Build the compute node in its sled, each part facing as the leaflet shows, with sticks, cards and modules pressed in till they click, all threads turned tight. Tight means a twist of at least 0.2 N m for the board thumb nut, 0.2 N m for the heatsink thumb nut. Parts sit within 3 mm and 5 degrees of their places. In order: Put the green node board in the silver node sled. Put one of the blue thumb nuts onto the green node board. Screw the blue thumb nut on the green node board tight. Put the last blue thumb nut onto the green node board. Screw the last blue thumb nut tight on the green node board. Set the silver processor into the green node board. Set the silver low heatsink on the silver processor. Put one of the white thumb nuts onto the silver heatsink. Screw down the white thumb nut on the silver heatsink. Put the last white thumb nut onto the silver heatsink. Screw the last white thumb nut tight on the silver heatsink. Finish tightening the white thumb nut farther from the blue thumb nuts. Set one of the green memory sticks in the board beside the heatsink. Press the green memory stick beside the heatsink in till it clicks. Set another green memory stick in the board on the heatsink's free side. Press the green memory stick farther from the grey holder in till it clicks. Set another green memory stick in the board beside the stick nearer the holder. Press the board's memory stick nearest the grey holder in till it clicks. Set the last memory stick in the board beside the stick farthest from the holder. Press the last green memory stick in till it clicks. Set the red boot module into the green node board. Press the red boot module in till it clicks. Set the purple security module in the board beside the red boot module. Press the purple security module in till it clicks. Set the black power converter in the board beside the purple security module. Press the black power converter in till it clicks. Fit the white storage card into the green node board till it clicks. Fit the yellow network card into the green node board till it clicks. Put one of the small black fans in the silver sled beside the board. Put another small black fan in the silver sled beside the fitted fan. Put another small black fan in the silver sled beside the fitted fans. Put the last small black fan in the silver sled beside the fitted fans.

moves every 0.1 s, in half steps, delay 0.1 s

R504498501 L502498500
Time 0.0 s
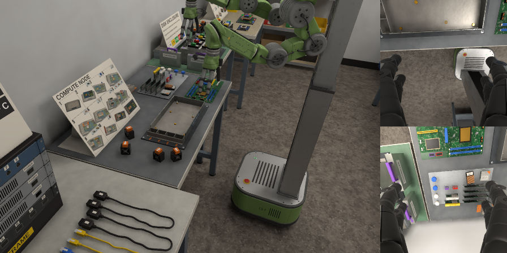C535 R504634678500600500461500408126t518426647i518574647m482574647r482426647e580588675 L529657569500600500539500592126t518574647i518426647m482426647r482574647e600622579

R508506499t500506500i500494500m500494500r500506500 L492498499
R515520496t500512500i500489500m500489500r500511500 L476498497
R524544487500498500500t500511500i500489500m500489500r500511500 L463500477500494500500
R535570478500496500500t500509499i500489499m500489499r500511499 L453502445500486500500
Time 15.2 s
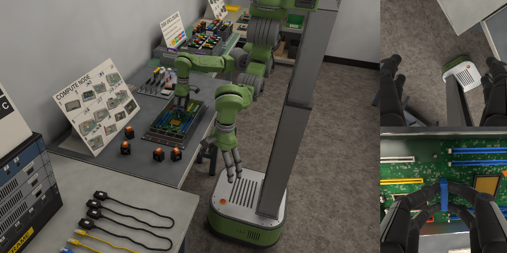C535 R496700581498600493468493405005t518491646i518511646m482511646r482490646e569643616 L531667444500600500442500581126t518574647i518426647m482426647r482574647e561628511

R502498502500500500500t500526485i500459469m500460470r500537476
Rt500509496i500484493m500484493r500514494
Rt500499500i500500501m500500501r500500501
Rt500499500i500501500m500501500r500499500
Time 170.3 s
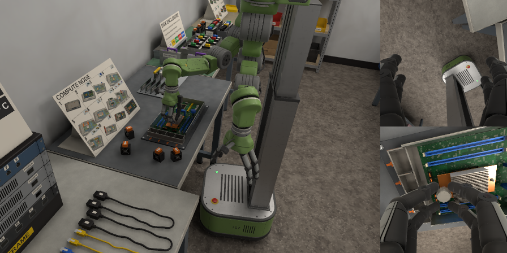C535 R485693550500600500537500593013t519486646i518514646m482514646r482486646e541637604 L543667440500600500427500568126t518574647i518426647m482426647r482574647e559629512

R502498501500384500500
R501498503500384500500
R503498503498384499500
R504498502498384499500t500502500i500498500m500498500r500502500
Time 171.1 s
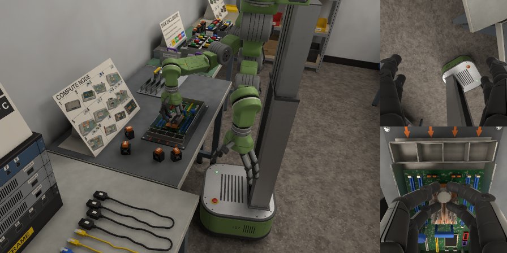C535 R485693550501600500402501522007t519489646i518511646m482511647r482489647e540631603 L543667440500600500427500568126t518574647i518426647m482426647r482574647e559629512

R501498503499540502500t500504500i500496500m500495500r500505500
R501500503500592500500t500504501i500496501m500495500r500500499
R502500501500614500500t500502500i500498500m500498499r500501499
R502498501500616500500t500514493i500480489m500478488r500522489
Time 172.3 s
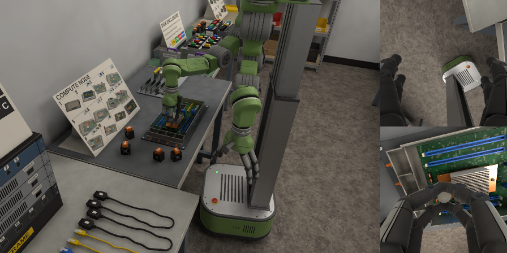C535 R485694550500600500558500582000t519496645i518505645m482506646r482497645e541637604 L543667440500600500427500568126t518574647i518426647m482426647r482574647e559629512

R504496502500618500500
R502496501500616500500
R502496501500616500500
R504496502500616500500
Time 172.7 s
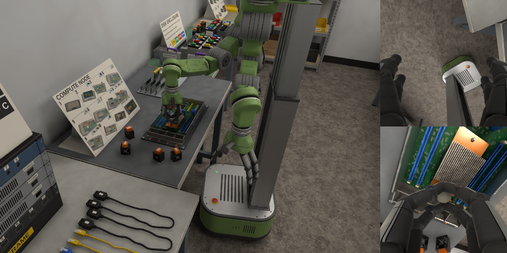C535 R485694550500600500600500508000t519496645i518505645m482506646r482497645e541639604 L543667440500600500427500568126t518574647i518426647m482426647r482574647e559629512

R502496501500616500500
R502496501500616500500
R502496501500616500500
R502496501500616500500
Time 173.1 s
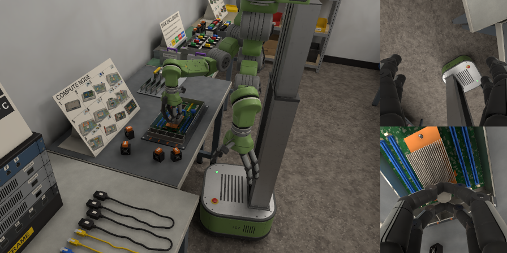C535 R485694550500600500570500428000t519496645i518505645m482506646r482497645e540640603 L543667440500600500427500568126t518574647i518426647m482426647r482574647e559629512

R502496501500616500500
R502496501500616500500
R502496501500616500500
R502496501500616500500
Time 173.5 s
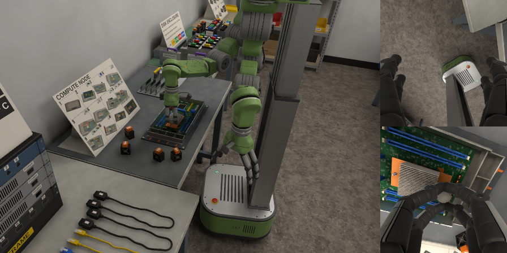C535 R485694550500600501479501402000t519496645i518505645m482505646r482497645e540642603 L543667440500600500427500568126t518574647i518426647m482426647r482574647e559629512

R502496501500616500500
R502496501500616500500
R502496501499618502500
R502496501499610502500t500533475i500455460m500452457r500545460
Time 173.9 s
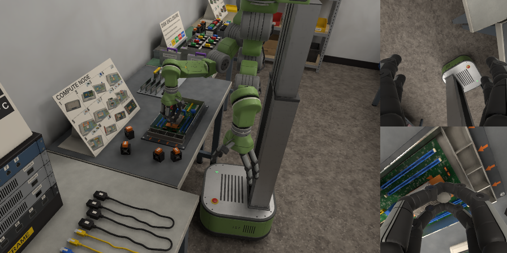C535 R485694550501600501417501444000t519496645i518505645m482505646r482497645e540642603 L543667440500600500427500568126t518574647i518426647m482426647r482574647e559629512

R502496501500572500500t500524483i500464473m500462471r500535473
R502496501500530500500t500506495i500487492m500486491r500512493
R502496501500508500500t499492501i500506501m500506500r500492501
Rt499491501i500509501m500508500r500490501
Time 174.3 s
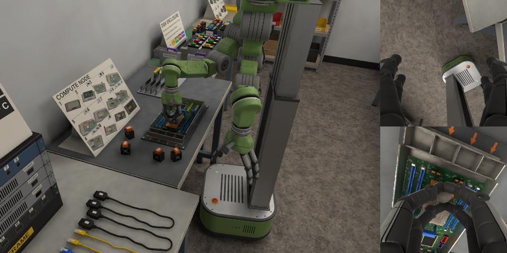C535 R485694550500600500400500496000t519495645i518505645m482506646r482496645e540643603 L543667440500600500427500568126t518574647i518426647m482426647r482574647e559629512

R504498502i500509502
Rt500496501r500492502
Rr500495501
Rr500498500
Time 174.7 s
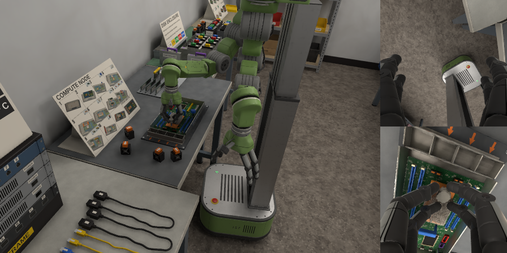C535 R485694550500600500400500496011t518486646i518513646m482513646r482487646e540643603 L543667440500600500427500568126t518574647i518426647m482426647r482574647e559629512

hold
R503500503r500501500
hold
hold
hold
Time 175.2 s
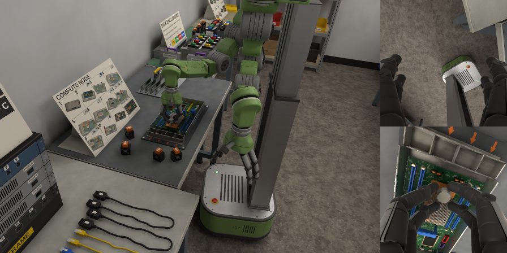C535 R485694550501600500400501496012t518486647i518514647m482514646r482486646e540643603 L543667440500600500427500568126t518574647i518426647m482426647r482574647e559629512

R502498501500452500500
R502496501500404500500
R503496503500386500500
R503496503500384500500
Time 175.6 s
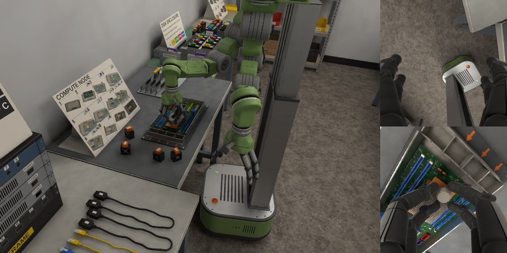C535 R485694550500600501412501453012t518486647i518514647m482514646r482486646e540643603 L543667440500600500427500568126t518574647i518426647m482426647r482574647e559629512

R502498501498384499500
R502500501500384500500
R501498503500384500500
R502498501500384500500
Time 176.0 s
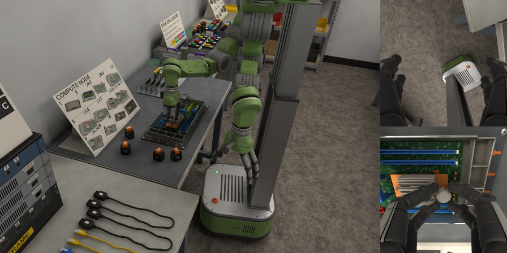C535 R485693550500600501480501402012t518486647i518514647m482514646r482486646e540642603 L543667440500600500427500568126t518574647i518426647m482426647r482574647e559629512

R502498501500384500500
R504498502500382500500
R502498501500382500500
R503500503500384500500
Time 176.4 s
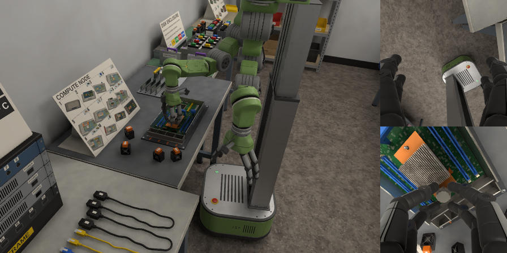C535 R485693550500600501563501422012t518486647i518514647m482514646r482486646e540641603 L543667440500600500427500568126t518574647i518426647m482426647r482574647e559629512

R503498503500384500500
R501498503500384500500
R502498501500384500500
R502498501498384499500
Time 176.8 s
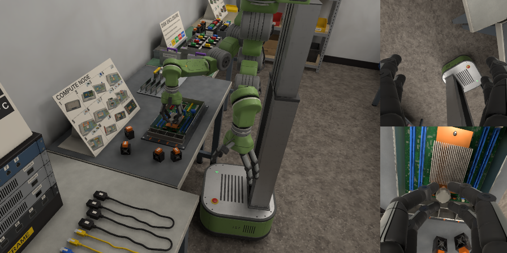C535 R485693550500600501600500499012t518486647i518514647m482514646r482486646e541639603 L543667440500600500427500568126t518574647i518426647m482426647r482574647e559629512

R502498501498384499500
R501498503499386502500
R503498503499386502500
R504498502500384500500
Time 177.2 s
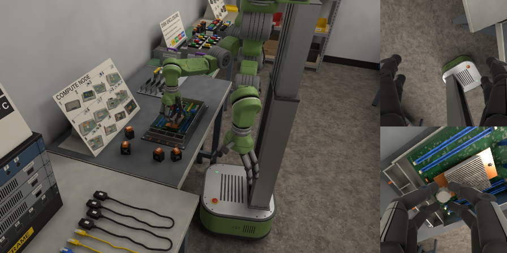C535 R485693550500600500565500576012t518486647i518514647m482514646r482486646e541637604 L543667440500600500427500568126t518574647i518426647m482426647r482574647e559629512

R502498501500382500500
R502500501500384500500
R501500503500386500500
R501498503500384500500
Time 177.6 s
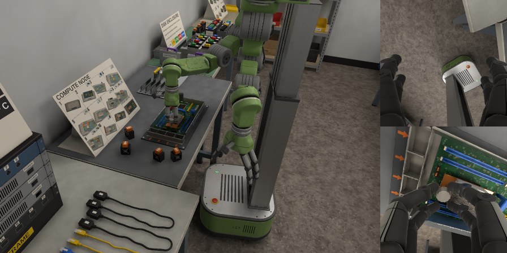C535 R485694550500600500484500599012t518486647i518514647m482514646r482486646e541635604 L543667440500600500427500568126t518574647i518426647m482426647r482574647e559629512

R504498502498382499500
R504498502498384499500t500503500i500497500m500498500r500502500
R501500503500384500500t500505500i500495500m500495500r500505500
R502500501499392502500t500505500i500495500
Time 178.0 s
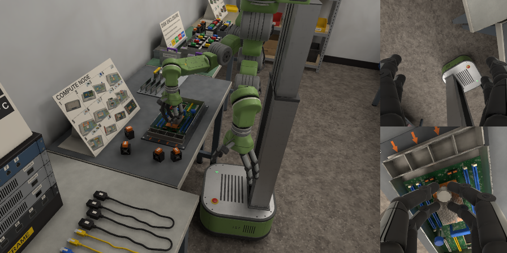C535 R485693550501600500414501550010t518487647i518513647m482513646r482487646e541632604 L543667440500600500427500568126t518574647i518426647m482426647r482574647e559629512

R502500501499428502500t500505500i500494500m500495500r500505500
R501498503500478500500t500505500i500494500m500495500r500505500
R501500503500540500500t500505500m500495500r500505500
R504500502500590500500t500506497i500491495m500492496r500508496
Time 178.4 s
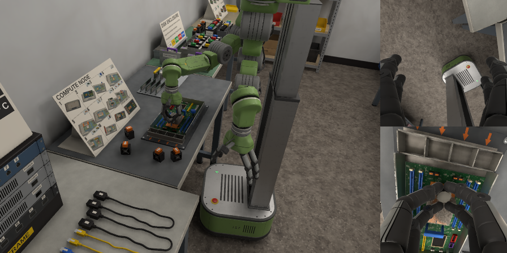C535 R485694550500600500401500515000t518493647i518508647m482508647r482492647e541631604 L543667440500600500427500568126t518574647i518426647m482426647r482574647e559629512

R504500502500612500500t500520489i500472483m500473484r500526484
R501498503500616500500t500532478i500457466m500458467r500541468
R501496503500616500500t500537472i500452456m500453457r500546458
R503496503500616500500i500453457m500453458r500545459
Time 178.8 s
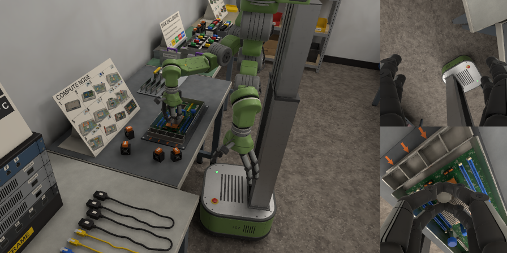C535 R485694550501600500454500589000t518495646i518504646m482505645r482496645e541634604 L543667440500600500427500568126t518574647i518426647m482426647r482574647e559629512

R503496503499616502500r500545460
R504496502499618502500
R504496502500618500500
R504496502500616500500
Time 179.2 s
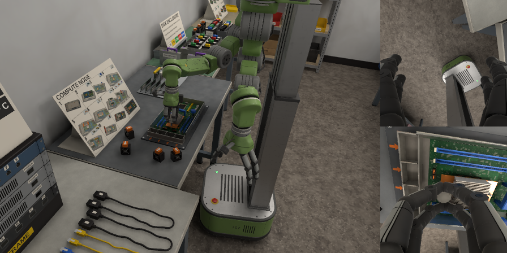C535 R485694550500600500539500592000t519495646i518504646m482505645r482496645e541637604 L543667440500600500427500568126t518574647i518426647m482426647r482574647e559629512

R504496502500616500500
R504496502500616500500
R504496502500616500500
R504498502500616500500
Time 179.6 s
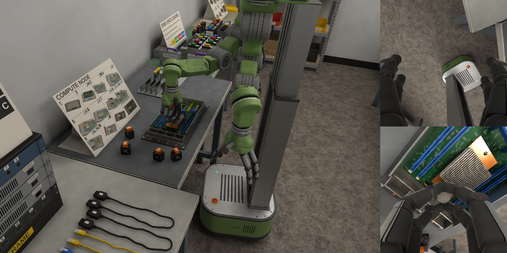C535 R485694550500600500592500540000t519495646i518504646m482505645r482496645e541638604 L543667440500600500427500568126t518574647i518426647m482426647r482574647e559629512

R504498502500616500500
R504496502500616500500
R504496502500616500500
R504498502500616500500
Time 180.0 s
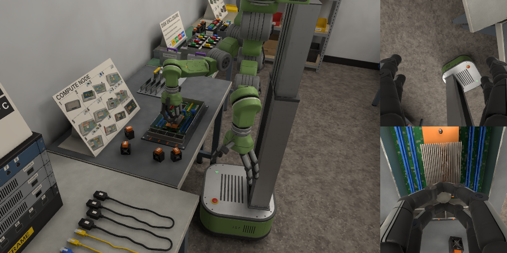C535 R485694550500600500584500445000t519495646i518504646m482505645r482496645e541641603 L543667440500600500427500568126t518574647i518426647m482426647r482574647e559629512

R504498502500616500500
R504496502500618500500t500535473
R504496502500618500500
R504498502500616500500
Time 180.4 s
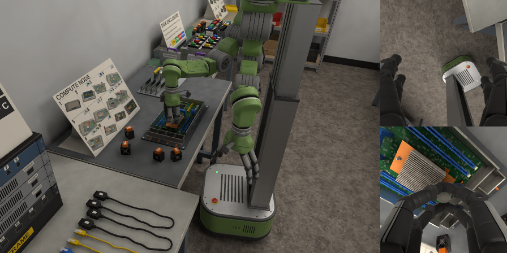C535 R485694550500600501522501402000t519495646i518504646m482505645r482496645e540641603 L543667440500600500427500568126t518574647i518426647m482426647r482574647e559629512

R504498502500616500500
R504496502500616500500
R504496502500616500500
R504498502499616502500
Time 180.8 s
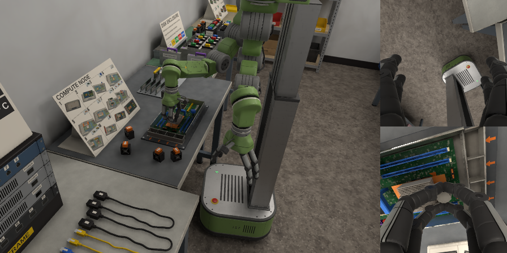C535 R485694550501600501440501420000t519496646i518504646m482505645r482496645e540642603 L543667440500600500427500568126t518574647i518426647m482426647r482574647e559629512

R504496502499618502500
R504496502500610500500i500454459m500454460r500544461
R502498501500572500500t500526482i500463472m500463472r500535474
R502498501500530500500t500507495i500487492m500487492r500511493
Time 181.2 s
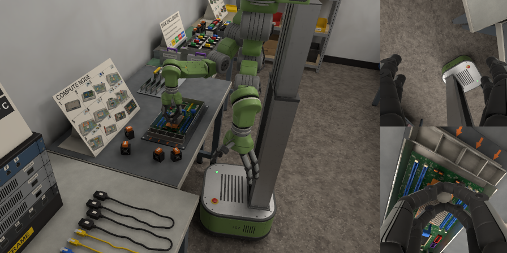C535 R485694550501600500400501493000t519496646i518504646m482505646r482496645e540643603 L543667440500600500427500568126t518574647i518426647m482426647r482574647e559629512

Rt500492500i500507500m500506500r500492501
Rt500491501i500510501m500508501r500490502
R501496503499500502500
Ri500508502m500506501r500493502
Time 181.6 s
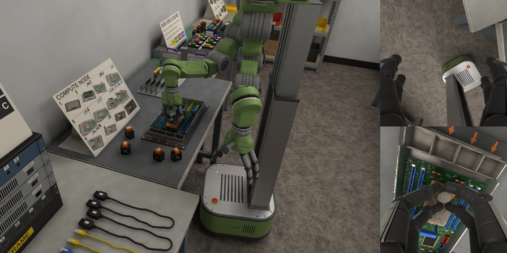C535 R485694550500600500400500496009t519487646i518512646m482512646r482488646e540643603 L543667440500600500427500568126t518574647i518426647m482426647r482574647e559629512

Ri500503500m500502500r500497500
R504500502500492500500i500501500m500501500r500499500
R504498502500452500500
R504496502500408500500
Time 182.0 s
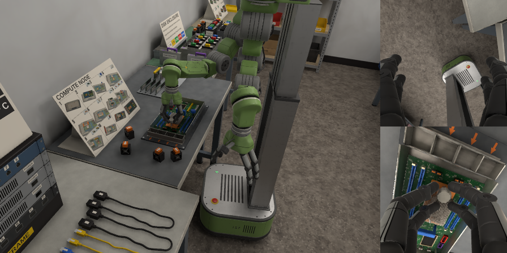C535 R485694550500600500401500489013t519486647i518514646m482514646r482486647e540643603 L543667440500600500427500568126t518574647i518426647m482426647r482574647e559629512

R502496501500388500500
R502498501500384500500
R501498503500384500500
R501498503500384500500
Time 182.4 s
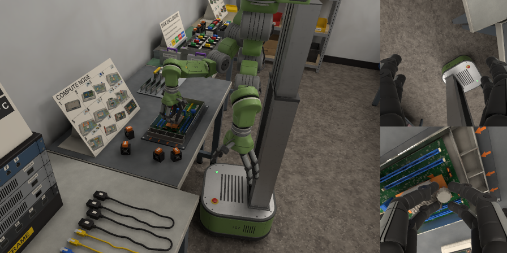C535 R485694550500600500441500419013t519486647i518515646m482514646r482486647e540643603 L543667440500600500427500568126t518574647i518426647m482426647r482574647e559629512

R501500503500384500500
R502498501500384500500
R504498502500386500500
R504498502500384500500
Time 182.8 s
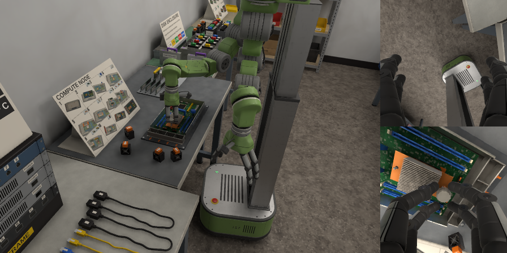C535 R485694550500600500534500406013t519486647i518515646m482514646r482486647e540641603 L543667440500600500427500568126t518574647i518426647m482426647r482574647e559629512

R502498501500382500500
R502498501500384500500
R503500503500384500500
R503498503500384500500
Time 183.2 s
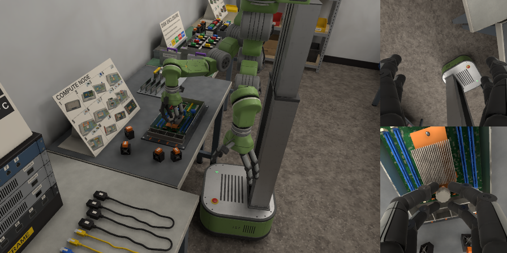C535 R485694550500600500590500456013t519486647i518515646m482514646r482486647e540640603 L543667440500600500427500568126t518574647i518426647m482426647r482574647e559629512

R501498503500384500500
R502498501499384502500
R502498501499384502500
R502498501500384500500
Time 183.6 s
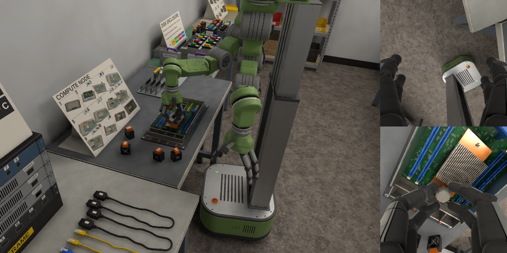C535 R485693550500600500591500541013t519486647i518515646m482514646r482486647e541639604 L543667440500600500427500568126t518574647i518426647m482426647r482574647e559629512

R501500503500384500500
R503498503500384500500
R504498502500384500500
R502498501500384500500
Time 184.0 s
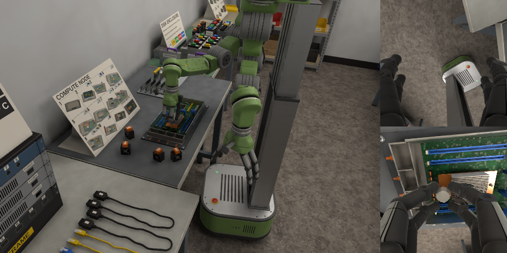C535 R485693550500600500527500596013t519486647i518515646m482514646r482486647e541637604 L543667440500600500427500568126t518574647i518426647m482426647r482574647e559629512

R502498501500384500500
R501498503498384499500
R501498503498384499500
R504500502500384500500t500503500i500497500m500498500r500503500
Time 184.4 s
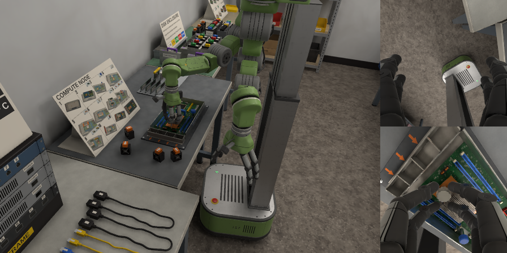C535 R485693550501600500435501576013t519486647i518515646m482514646r482486647e541634604 L543667440500600500427500568126t518574647i518426647m482426647r482574647e559629512

R504500502499384502500t500505500i500495500m500496500r500505500
R502500501500392500500t500505500m500495500r500505500
R501500503500428500500t500505500i500495500m500495500r500505500
R502500501500476500500t500505500i500495500m500495500r500505500
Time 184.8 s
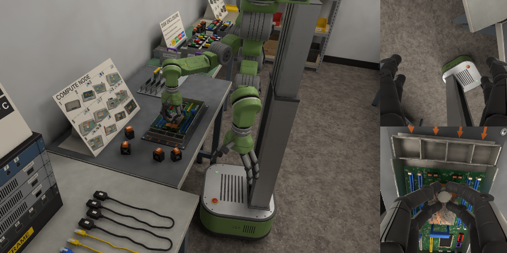C535 R485694550500600500401500516004t519491647i518510647m482510646r482490647e541632604 L543667440500600500427500568126t518574647i518426647m482426647r482574647e559629512

R502498501500540500500t500505500i500495500m500495500r500505500
R501498503500590500500t500501499i500498499m500499499r500502499
R503498503500612500500t500514491i500479488m500479488r500520488
R504498502499618502500t500529481i500461471m500460471r500539471
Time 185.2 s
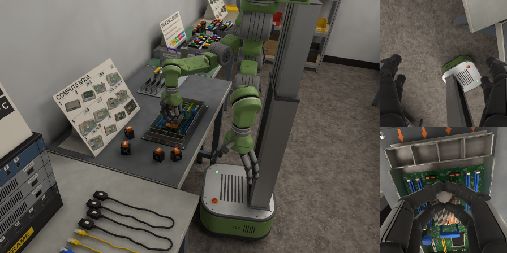C535 R485694550501600500414500551000t519494647i518507647m482508647r482494647e541632604 L543667440500600500427500568126t518574647i518426647m482426647r482574647e559629512

R504498502499618502500t499537472i500453457m500452457r500547457
R503498503500616500500t499535474i500454459m500453459r500546459
R503498503500616500500
R504498502500618500500
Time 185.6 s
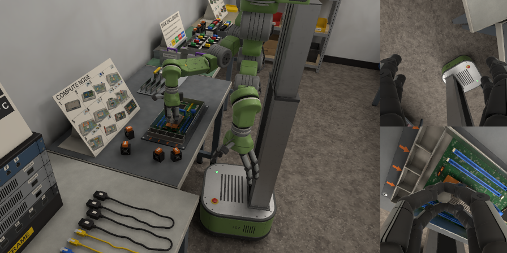C535 R485694550500600500485500599000t519497645i518505645m482505645r482496645e541635604 L543667440500600500427500568126t518574647i518426647m482426647r482574647e559629512

R504498502500618500500
R503498503500616500500
R504498502500616500500
R504498502500616500500
